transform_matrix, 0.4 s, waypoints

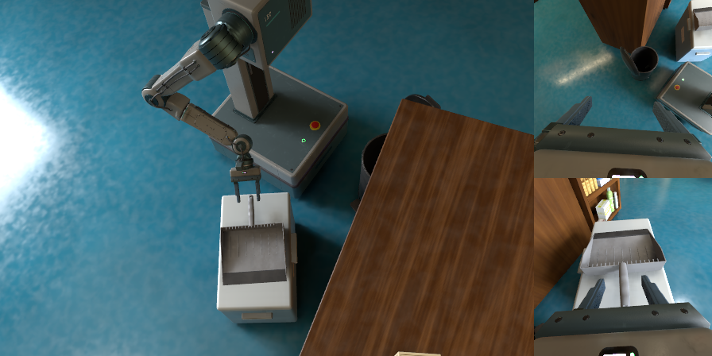R 218 -443 433, 47 -61 -64, -79 -62 1, 65. L 440 387 958, 34 -27 -90, -83 -54 -16, 110. Camera 891 -876 2113, -35 29 -89, 80 59 -13
right matrix: 0.399 -0.786 0.472 0.218 -0.495 -0.618 -0.611 -0.443 0.772 0.010 -0.636 0.433; gripper: 0.065
left matrix: 0.444 -0.828 0.343 0.440 -0.798 -0.539 -0.268 0.387 0.407 -0.155 -0.900 0.958; gripper: 0.110

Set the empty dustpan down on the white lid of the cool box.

right matrix: 0.396 -0.786 0.474 0.212 -0.493 -0.618 -0.613 -0.435 0.775 0.009 -0.632 0.448
left matrix: 0.443 -0.828 0.344 0.440 -0.799 -0.539 -0.268 0.387 0.407 -0.156 -0.900 0.958
